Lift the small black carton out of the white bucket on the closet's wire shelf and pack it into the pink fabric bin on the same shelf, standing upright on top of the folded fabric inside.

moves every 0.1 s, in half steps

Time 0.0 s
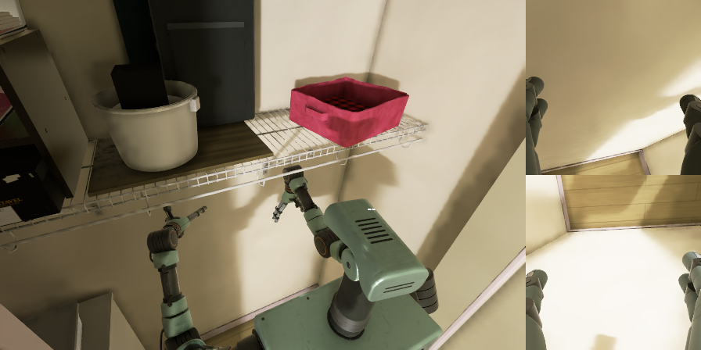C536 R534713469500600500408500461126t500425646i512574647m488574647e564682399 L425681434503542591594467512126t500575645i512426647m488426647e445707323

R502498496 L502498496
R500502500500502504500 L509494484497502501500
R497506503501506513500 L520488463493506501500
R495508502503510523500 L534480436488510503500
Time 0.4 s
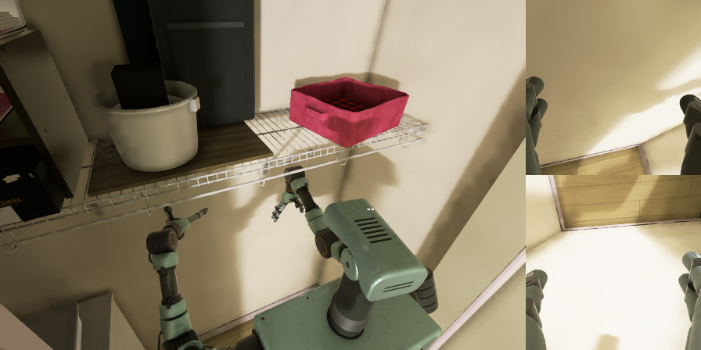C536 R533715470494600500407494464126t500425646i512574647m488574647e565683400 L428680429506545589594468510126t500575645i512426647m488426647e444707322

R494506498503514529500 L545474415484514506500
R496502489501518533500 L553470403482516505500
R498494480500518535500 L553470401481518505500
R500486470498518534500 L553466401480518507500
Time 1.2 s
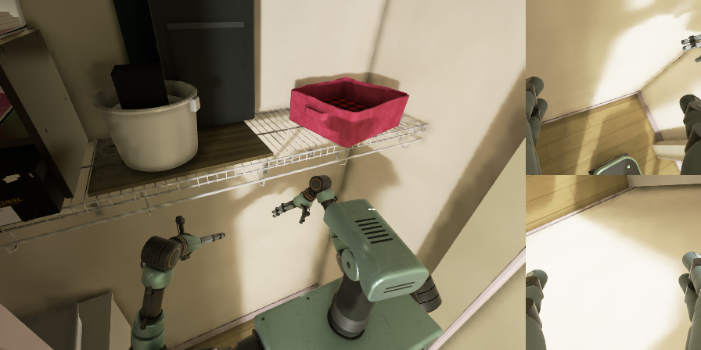C536 R533706455449586505414449490126t500425646i512574647m488574647e586701392 L450666389517566573598479496126t500575645i512426647m488426647e426698311

R515432415486516527500 L541434411492512508500
R513428414485514524500 L530422419497508507500
R510426415485512520500 L522412429502506505500
R510424417484510517500 L516402437507504505500
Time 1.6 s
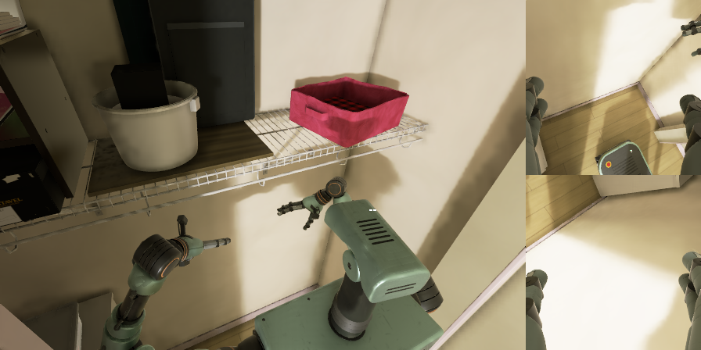C536 R535693439437578504422437502126t500425646i512574647m488574647e599704388 L455651375517568572598483492126t500575645i512426647m488426647e413680309

R509422419485510515500 L511398444509500504500
R511420420486510513500 L510396447515498504500
R510420421484508511500 L509396449520498504500
R509416423484508511500 L506394450522496505500
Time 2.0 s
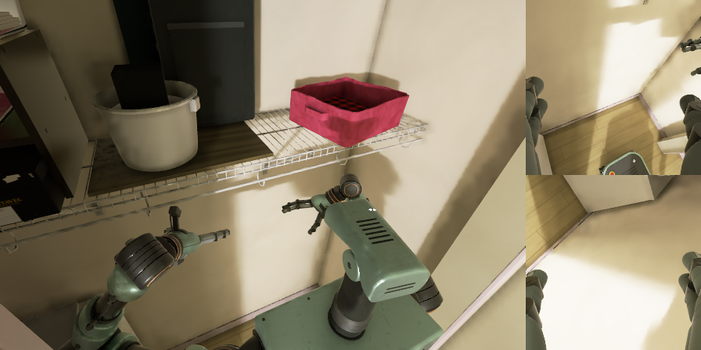C536 R536674420430571500430431517126t500425646i512574647m488574647e609700390 L457626362513559580599489492126t500575645i512426647m488426647e406660308

R508414425484508511500 L501396452524494504500
R508414430483508510500 L495396461529494504500
R507412433482508512500 L487394468532492503500
R506410435482506512500 L479394478532492503500
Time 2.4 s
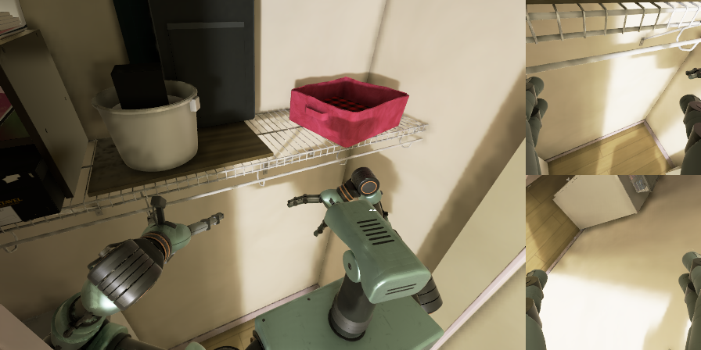C536 R538658406425566497436429528126t500425646i512574647m488574647e616690396 L456606355508543590600493495126t500575645i512426647m488426647e405645307

R507406438483506510500 L471394487532492503500
R509406443483508510500 L464400498529492504500
R508404447480508511500 L457402508529492504500
R510400452479508513500 L452402514528492501500
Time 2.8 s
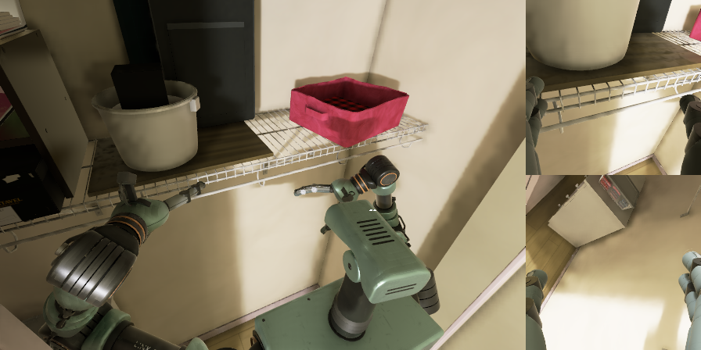C536 R539637394420560493443429541126t500425646i512574647m488574647e616675404 L448584355502523597600496499126t500575645i512426647m488426647e407637312

R510398461481508514500 L450404520525492502500
R512394468481508514500 L448406525523492501500
R511390474481508514500 L447406527519492502500
R510388482481508514500 L447404527517490501500
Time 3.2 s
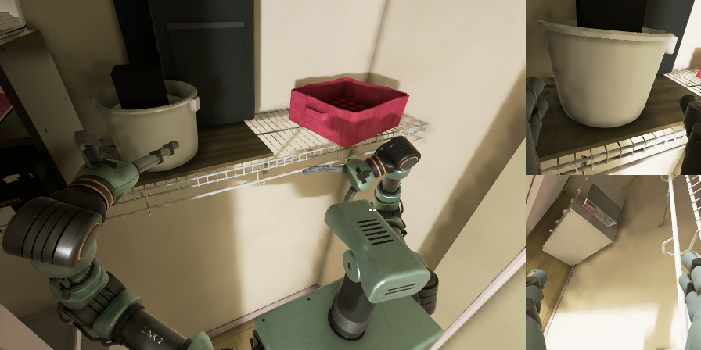C536 R541612387414550491454431556126t500425646i512574647m488574647e610659411 L434561361496506600600496504126t500575645i512426647m488426647e411630321

R507392490480510515500 L449406524513490499500
R506390496478512515500 L451402523511490500500
R506388501478512515500 L457398525506490501500
R506392507479510513500 L468402528501488498500
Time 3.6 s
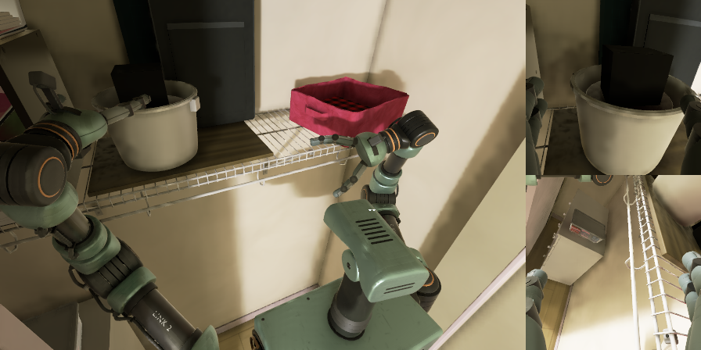C536 R542588387409540491466437570126t500425646i512574647m488574647e601643414 L423540367490501599599496511126t500575645i512426647m488426647e421617330

R504390511479512513500 L480402531494488498500
R502390516478514515500 L494410528488486497500
R498394521478514515500 L508424521484484497500
R493394525477514512500 L522436514479484498500
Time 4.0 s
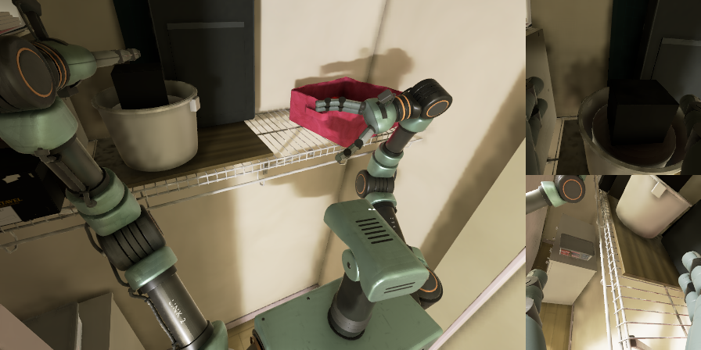C536 R542567391405531493477446581126t500425646i512574647m488574647e593626412 L422524373481511598598495519126t500575645i512426647m488426647e438595331

R487398529476516509500 L531450504477484497500
R479400534475518509500 L537464496476482496500
R471404542471520507500 L543474490475482498500
R461416544472522503500 L541486485478484499500
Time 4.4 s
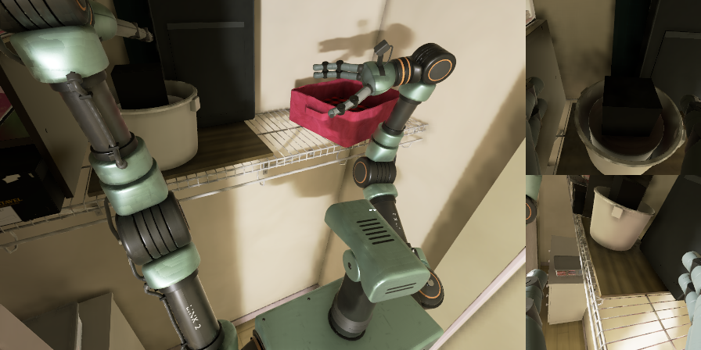C536 R536543401403525501492465593126t500425646i512574647m488574647e585609405 L430516373469531590594498533126t500575645i512426647m488426647e456578322

R452430547472522499500 L535494485483488499500
R441450546472524494500 L522498490487492499500
R434470543473524491500 L507500494
R431486540474524489500
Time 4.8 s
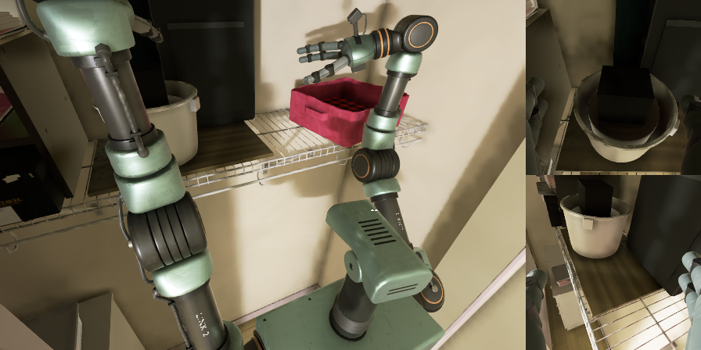C536 R524534410406532510506485599126t500425646i512574647m488574647e578595395 L434516372465538586593501538126t500575645i512426647m488426647e464572315

R431498538473526486500
R442506529478524486500
R457508519483518488500
R478506510490510493500
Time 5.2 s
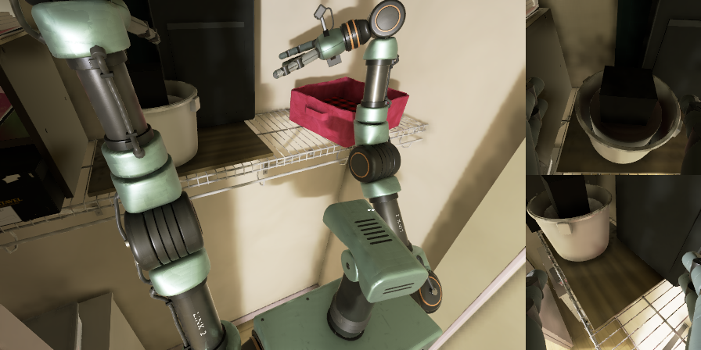C536 R512536417412544517519500598126t500425646i512574647m488574647e572587385 L433517372465538586593500538126t500575645i512426647m488426647e464573315

hold
R504498500500502500500
hold
hold
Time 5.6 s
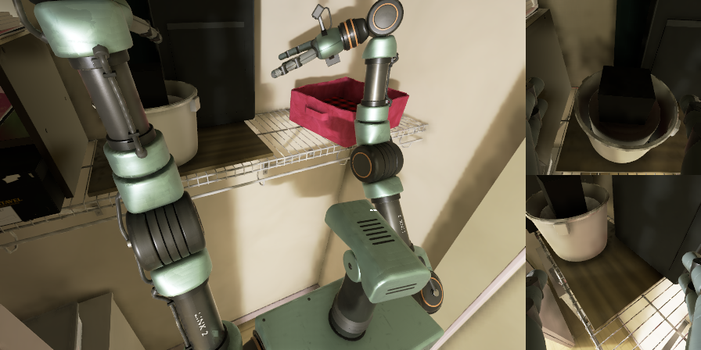C536 R512536417412544518521500598126t500425646i512574647m488574647e572586383 L434516372465538586593500537126t500575645i512426647m488426647e464573315

hold
hold
hold
R503498493 L503496493
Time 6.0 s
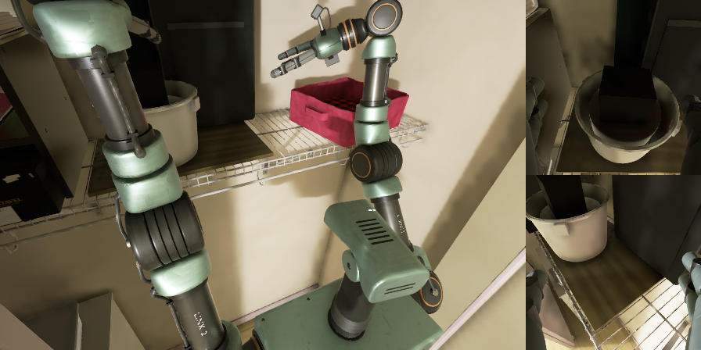C536 R512536417412544518521500598126t500425646i512574647m488574647e572586384 L434516372465538586593500537126t500575645i512426647m488426647e464573315

hold
R505498493
hold
L502498496
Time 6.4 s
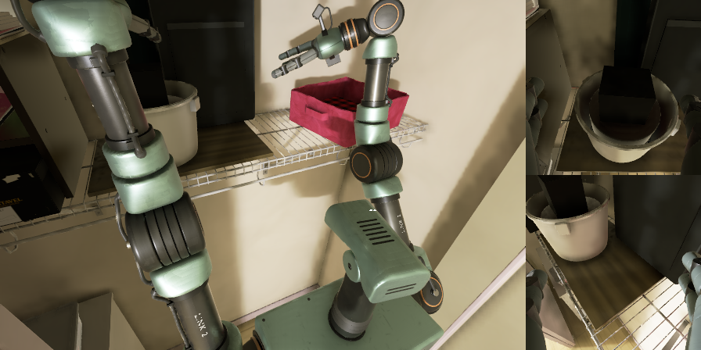C536 R512536417412544518521500598126t500425646i512574647m488574647e572586384 L434516372465538586593500537126t500575645i512426647m488426647e464572315

L501500498t500497500i500504500m500504500
L501512513498502499500t500495500i500505500m500505500
L502526536493502497500t500495500i500505500m500505500
L501542559489504495500t500499500i500501500m500501500
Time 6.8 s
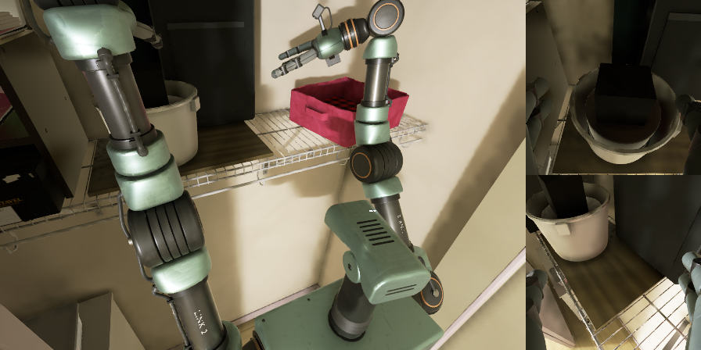C536 R512536416412544518521500598126t500425646i512574647m488574647e572586384 L434519375466540585593500537123t500570646i512431647m488431647e463574318

L500552570487506494500t500495501i500504501m500504501
L496560575485506494500t500500501i500501500m500501500
L492560569485504494500t500494502i500505501m500505501
L490552553487502494500t500500499i500499499m500499499
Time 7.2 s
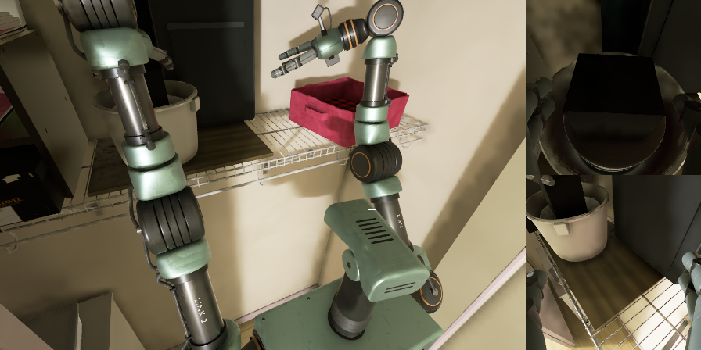C536 R512536417412544518521500598126t500425646i512574647m488574647e572586384 L432533393472552581594500533116t500567647i512434647m488434647e461579326

L489538535490500498500t500497500i500501500m500501500
L494524519494500499500t500501498i500500499m500500499
L497516512496500498500t500497499i500504500m500504500
L500508504t500497499
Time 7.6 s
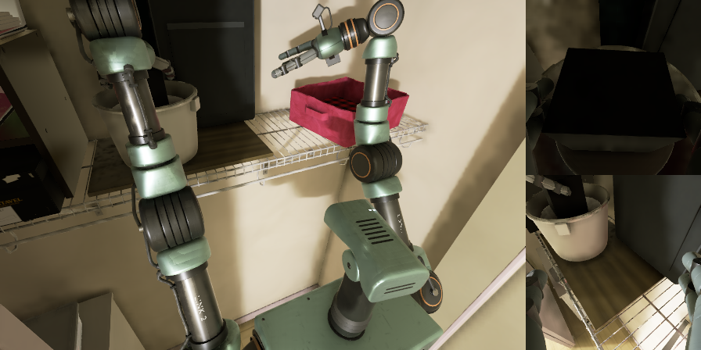C536 R512536416412544518521500598126t500425646i512574647m488574647e572586384 L430539398473556578594500533112t500565646i512436647m488436647e460581329

Lt500499500i500501500m500501500
Lt500494501i500504501m500504501
Lt500497500i500504500m500504500
Lt500497500
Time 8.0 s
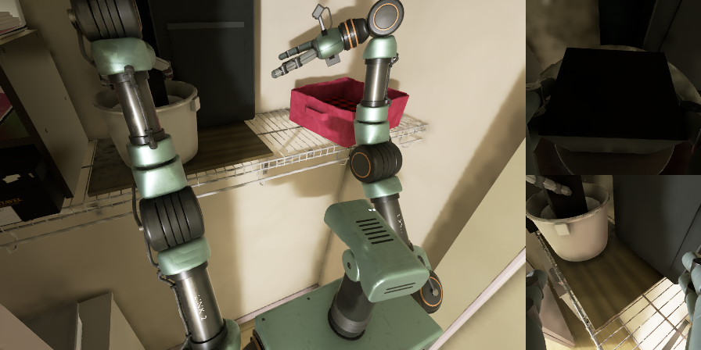C536 R512536417412544518521500598126t500425646i512574647m488574647e572586384 L430539398473556578594500533103t500560646i512441647m488441647e460581330

Lt500498499i500503499m500503499
Li500503500m500503500
Lt500498500i500504500m500504500
Lt500497500i500505500m500505500
Lt500496500
Lt500497500i500501500m500501500
Lt500492502i500505501m500505501
Lt500486502i500509501m500509501
Li500511501m500511501
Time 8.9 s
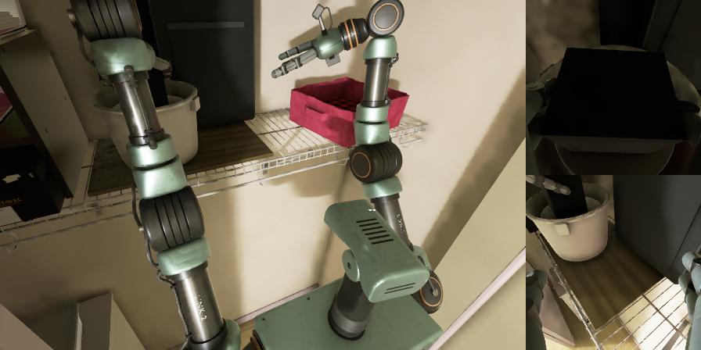C536 R512536417412544518521500598126t500425646i512574647m488574647e572586384 L430539398473556579594500533096t500558646i512444647m488444647e460581330

Lt500486500i500512500m500512500
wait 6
L503498497
hold
hold
R502498496
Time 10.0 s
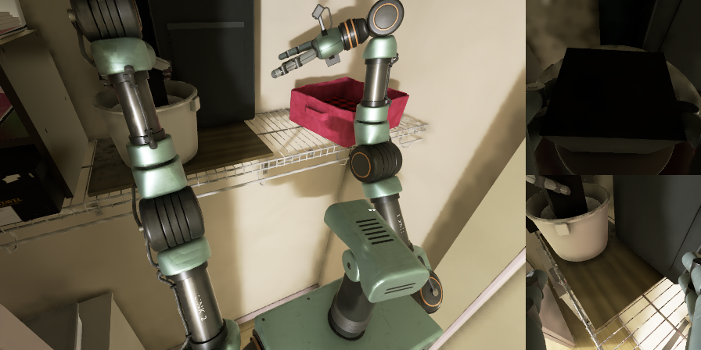C536 R512536417412544518521500598126t500425646i512574647m488574647e572586384 L430539398473556578594500533094t500556645i512445646m488445646e460581330

R502490496e499492502 L504490495e501490498
R502474496e498478504 L504474495e501474498
R502458496e501460498 L504454495e504454491
R504450495e503448493 L504442491e511436474
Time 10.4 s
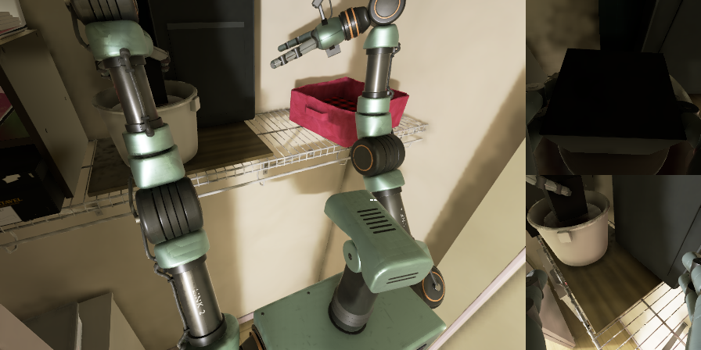C536 R511530417412544518521500598126t500425646i512574647m488574647e572580383 L430533399473556578594500533094t500556645i512445646m488445646e461576329

R506450492e503450493 L507444490e511438474
R506458492e498462506 L507454490e499460502
R504474495e493482517 L505472493e488486528
hold
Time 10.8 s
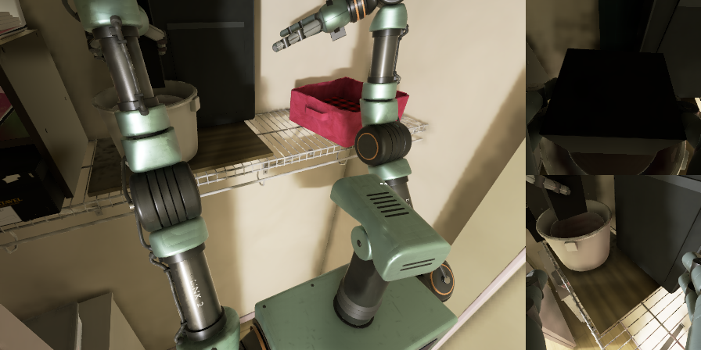C536 R512522416412544519521500598126t500425646i512574647m488574647e572572383 L431525397473555579594500533094t500556645i512445646m488445646e461567329

hold
hold
R506496492
hold
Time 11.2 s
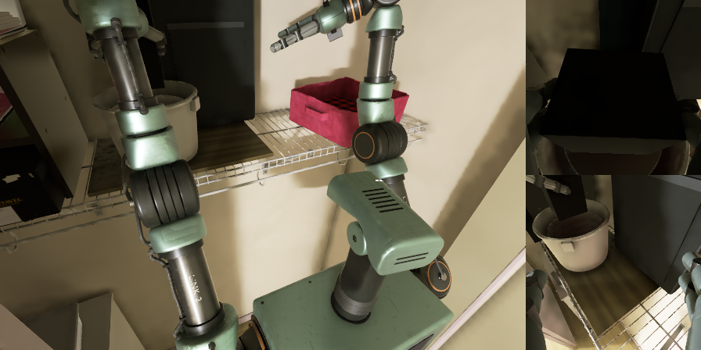C536 R511523418412544518521501598126t500425646i512574647m488574647e572572384 L430526399473556578594500533094t500556645i512445646m488445646e460567330

L518492488502504501500
L537492496502510501500
L560490508500516500500
L583490518500524500500
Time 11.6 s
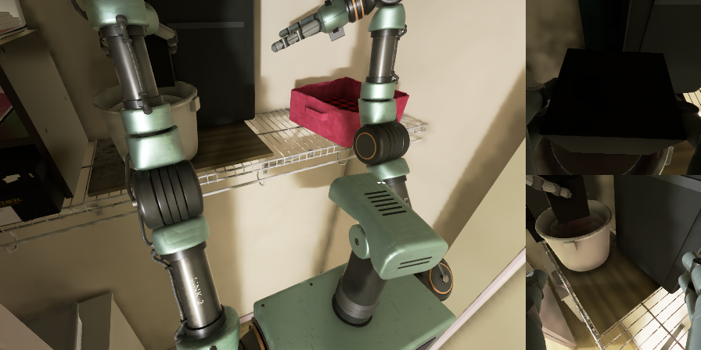C536 R512522416412544518521500598126t500425646i512574647m488574647e572572384 L439524400480556581597500524094t500556645i512445646m488445646e462567330

R504500502 L600488521502528501500
L601492519502530501500
L601496517503532499500
L599500518503532499500
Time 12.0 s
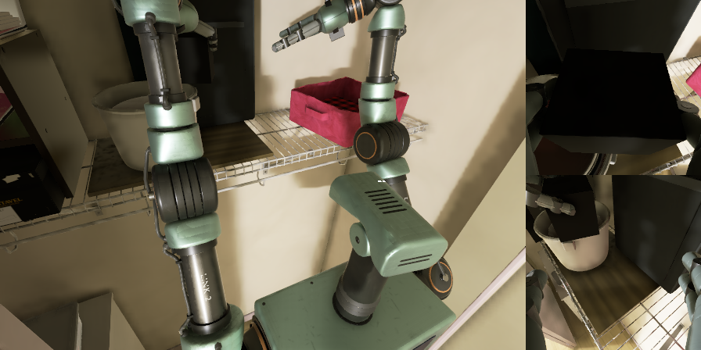C536 R512523417412544518521500598126t500425646i512574647m488574647e572572384 L461524406499555584600499502094t500556645i512445646m488445646e467566331

L595508523502532501500
L588518529500532500500
L582530537500534500500
L576542541500534500500
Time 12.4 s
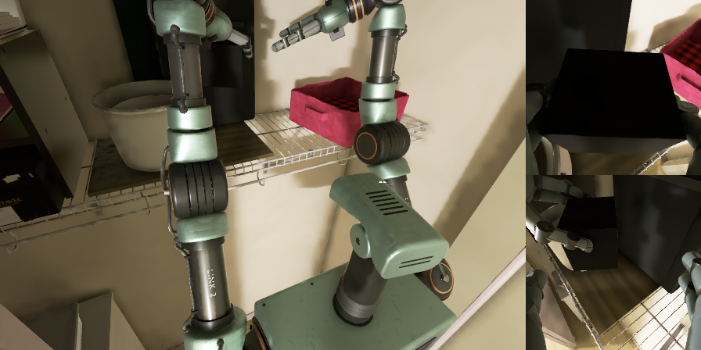C536 R512522417412544518521500598126t500425646i512574647m488574647e572572384 L477528412516555582598500481094t500556645i512445646m488445646e471570337

L564546538500530500500
L550540530497524501500
L530524515499516502500
L516510498
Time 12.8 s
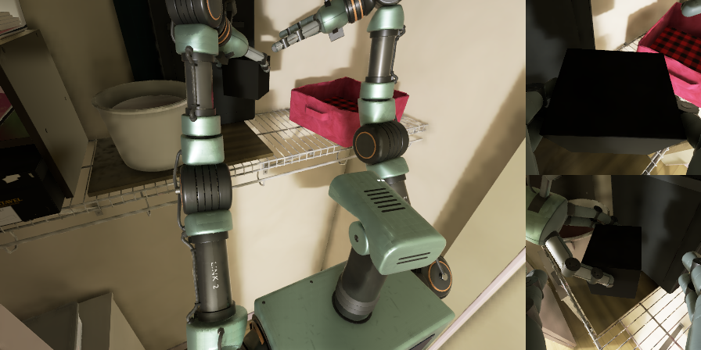C536 R512523418412544518521501598126t500425646i512574647m488574647e572572384 L489537421530556577593500463094t500556645i512445646m488445646e472578345

hold
hold
hold
hold
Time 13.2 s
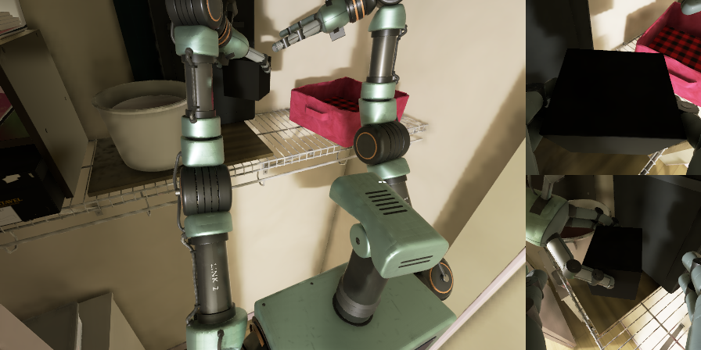C536 R512522416412544518521500598126t500425646i512574647m488574647e572572384 L489537420530556577593501463094t500556645i512445646m488445646e472578346

hold
L498498499
hold
hold
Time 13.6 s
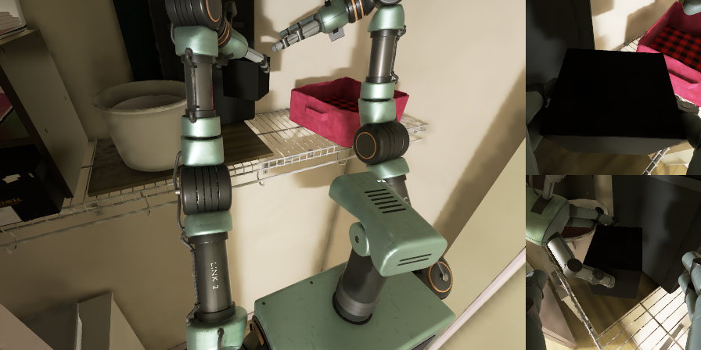C536 R512523417412544518521501598126t500425646i512574647m488574647e572572384 L489537421530556577593500463094t500556645i512445646m488445646e472578346

hold
hold
R501504494e499508502 L501502492e500502496
R502516494e499520502 L501514494e500514496
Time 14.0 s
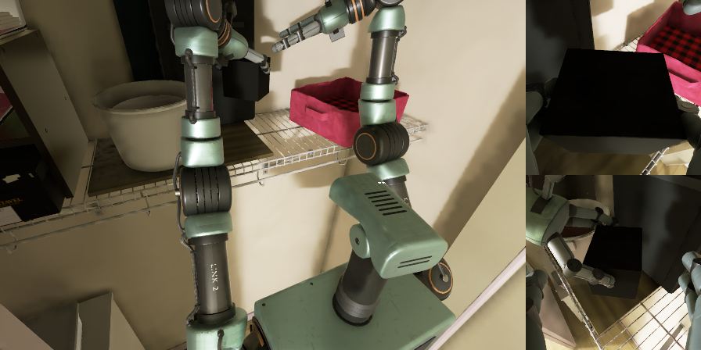C536 R512523417412544518521500598126t500425646i512574647m488574647e572573384 L489537420530556577593501463094t500556645i512445646m488445646e472579346

R502532496e500534500 L500528496e500528496
R501542498e498544504 L500540496e497540501
R500552496e494558515 L500550496e495556511
R501550494e494556515 L501548494e495554511
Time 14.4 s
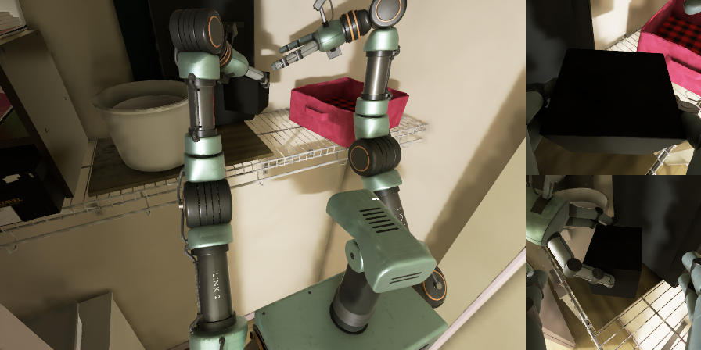C536 R512534417412544519521500598126t500425646i512574647m488574647e571583386 L489548421530556577593501463094t500556645i512445646m488445646e471588348

R501542494e498546506 L501540494501502498500e497542501
R501538494e500540500 L501536492e500536496
R502538490e500540500 L502536490500500500500e500536496
R501538492e500540500 L502534490e502536496
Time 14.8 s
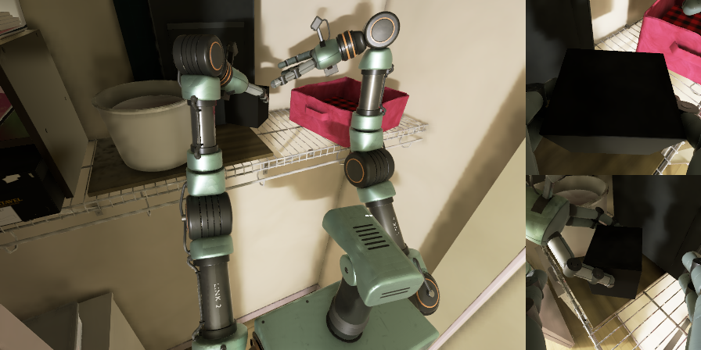C536 R512543417412544518521500598126t500425646i512574647m488574647e571592386 L489557421531556577593500463094t500556645i512445646m488445646e471598348

R502538494e500540500 L502536494e501538498
R502538496e500540500 L502536496e499538497
R501536498e501538498 L500534496e500534496
R502536496e501538498 L500532496e500534496
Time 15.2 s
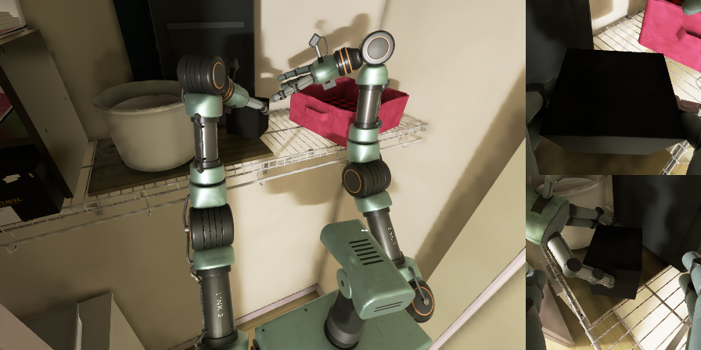C536 R512551417412544518521501598126t500425646i512574647m488574647e571601386 L489566421531556577593500463094t500556645i512445646m488445646e471606348

R501536494e501538498 L501532494e500536496
R501534492e502536496 L501532492e500534496
R501528494e506526487 L501526492e503526488
R502516494e507514483 L501514492e503512484
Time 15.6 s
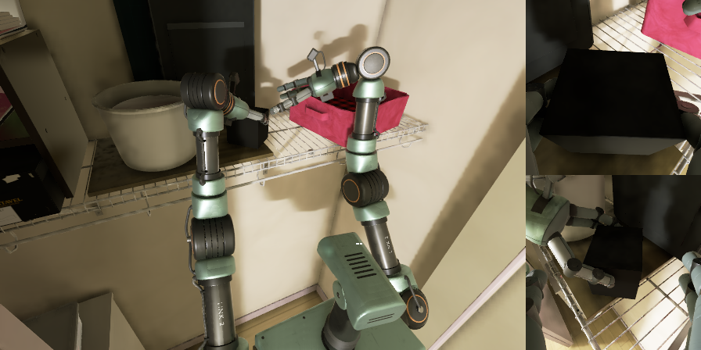C536 R512558417412544518521501598126t500425646i512574647m488574647e571608385 L489572421531556577593500463094t500556645i512445646m488445646e471614347

Re504504491
hold
hold
hold
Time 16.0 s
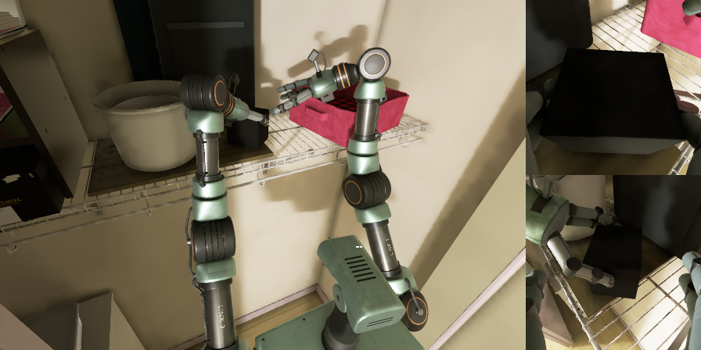C536 R512558417412544518521500598126t500425646i512574647m488574647e572608384 L489573420531556577593500463094t500556645i512445646m488445646e472614346

L499500497
L502506496t500490501i500509501m500509501
Lt500497500i500503500m500503500
Lt500501500i500499500m500499500
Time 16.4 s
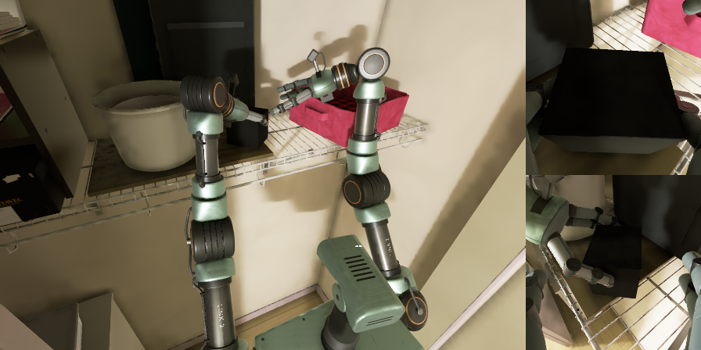C536 R512558417412544518521500598126t500425646i512574647m488574647e572608384 L488573420531555577593500463096t500557645i512444646m488444646e471615347

Lt500502500i500498500m500498500
Lt500503500i500498500m500497500
Lt500504500i500497500m500497500
Lt500510500i500490500m500490500
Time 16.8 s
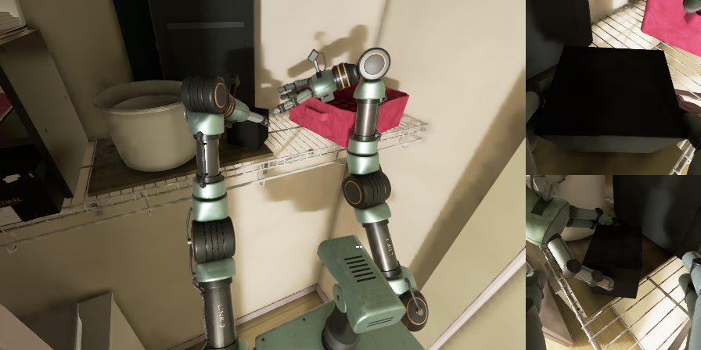C536 R512558417412544518521500598126t500425646i512574647m488574647e572608384 L489573420531556577593500463103t500561645i512441646m488440646e471615347

L499500497m500491500
Li500494500m500494500
hold
hold
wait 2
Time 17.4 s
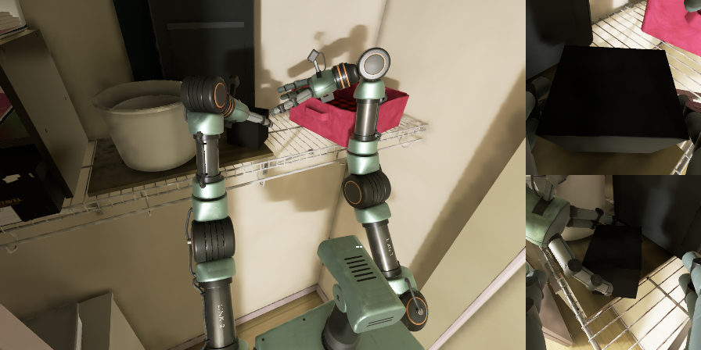C536 R512558417412544518521500598126t500425646i512574647m488574647e572608384 L489574420531556577593500463119t500569645i512433646m488433646e471615347

hold
L501496494
L499484487505500498500
L494470478508500497500
L486452481514498493500
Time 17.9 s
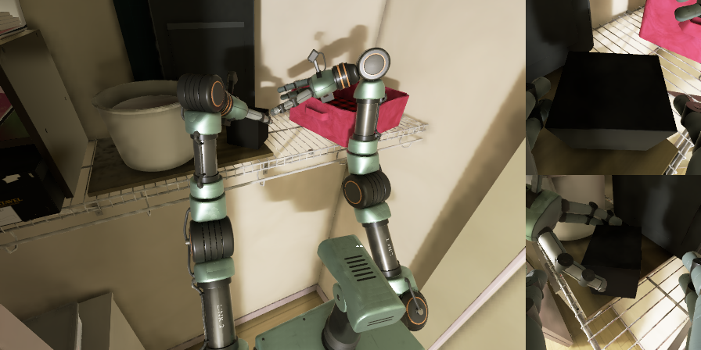C536 R512558417412544518521500598126t500425646i512574647m488574647e572608384 L488569418532552579593500463119t500569645i512433646m488433646e471614346

L481434488519496491500
L488428486520494489500
L501428477520494489500
L511436464518498493500
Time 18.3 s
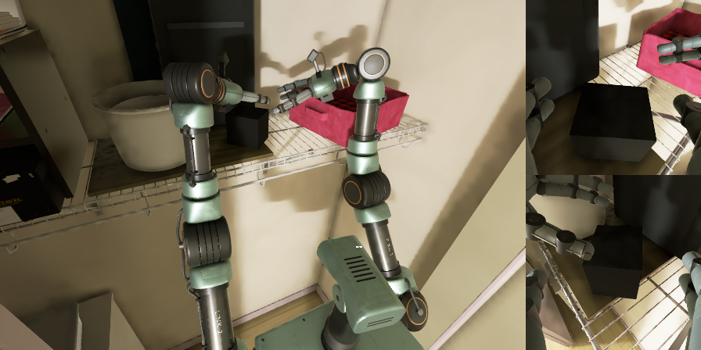C536 R512558417412544518521500598126t500425646i512574647m488574647e572608384 L486554415532538587594498466119t500569645i512433646m488433646e470608339

L513442449515500496500
L508454436511502496500
L503464427508502497500
L498474423507504499500
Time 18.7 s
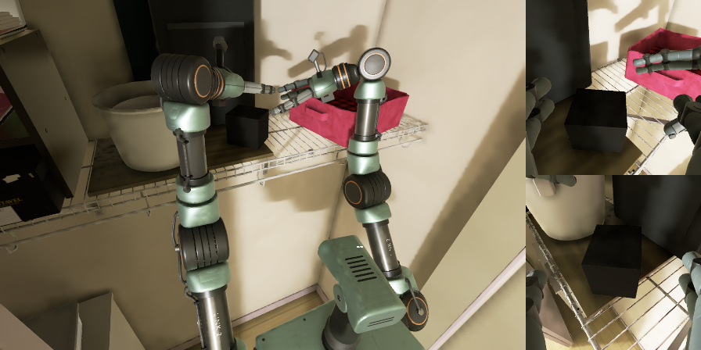C536 R512558417412544518521500598126t500425646i512574647m488574647e572608384 L488545402534530589594499465119t500569645i512433646m488433646e469605336

L495480426506504501500
L495484435
L498490449502502501500
L499494471502502501500
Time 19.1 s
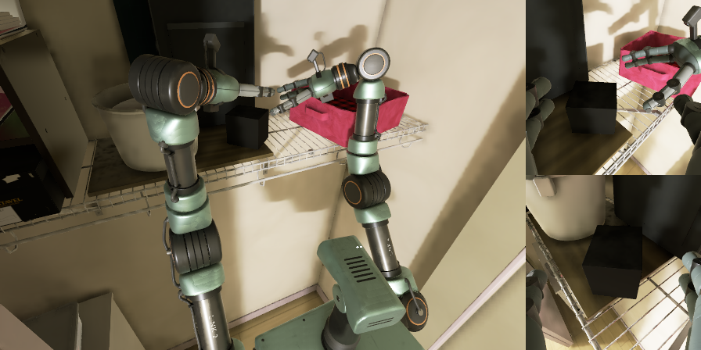C536 R512558417412544518521500598126t500425646i512574647m488574647e572608384 L487542389536527589593500463119t500569645i512433646m488433646e466605335

L500498489
hold
hold
hold
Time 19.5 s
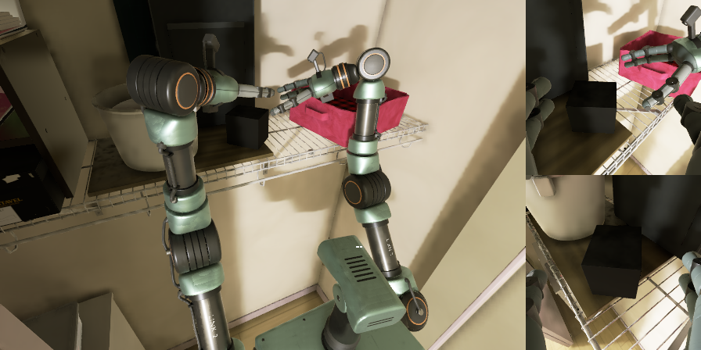C536 R512558417412544518521500598126t500425646i512574647m488574647e572608384 L487542389536528589593500463119t500569645i512433646m488433646e465605334

hold
L502496494
L505496493
hold
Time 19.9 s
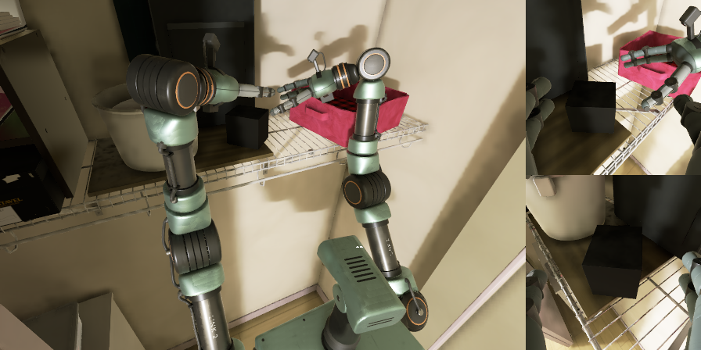C536 R512558417412544518521500598126t500425646i512574647m488574647e572608384 L487542389536528589593500463119t500569645i512433646m488433646e465605334

hold
hold
R486504498503506503500t500508500i500492500m500492500
R470512500503512508500t500512500i500488500m500488500
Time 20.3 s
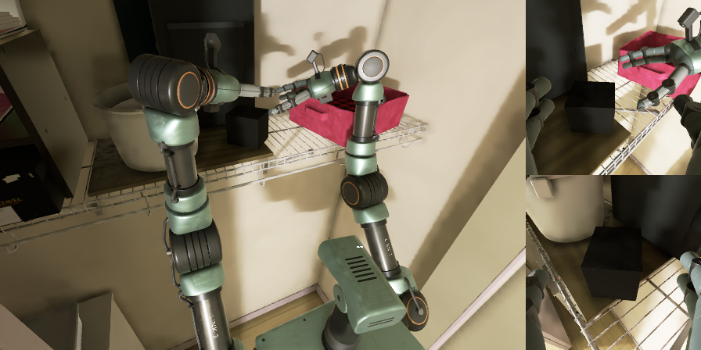C536 R510559417412542522524500597122t500429646i512569647m488569647e571610385 L488542389536528589593500463119t500569645i512433646m488433646e465605334

R453522504504518511500t500511500i500489500m500489500
R444528504502520510500t500501500i500501500m500501500
R440538507499516502500t500504501i500498501m500498501
R443542510497510492500t500500499i500497500m500497500
